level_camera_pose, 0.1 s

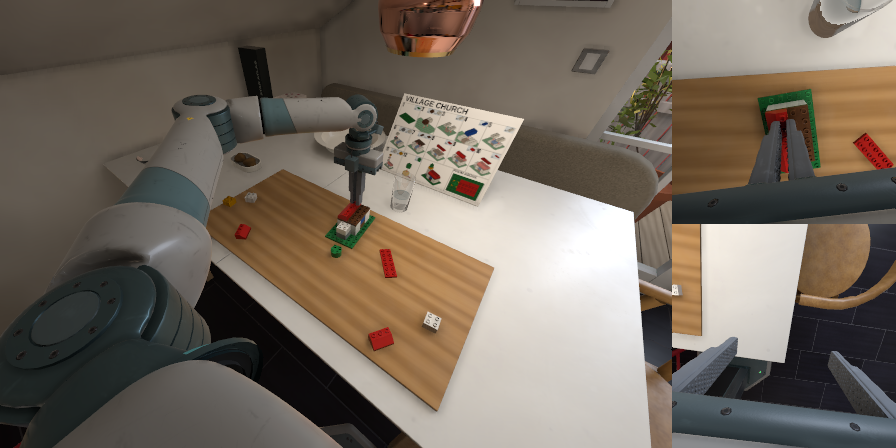R 470 245 10, 0 100 0, 78 0 -62, 128. L 62 484 622, 2 100 -1, 84 -2 -54, 8. Base. Head 38 43. Camera 576, 0 69 73, 100 0 0
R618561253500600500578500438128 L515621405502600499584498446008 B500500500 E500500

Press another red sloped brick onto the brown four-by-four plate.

L515621405502600499584498446000
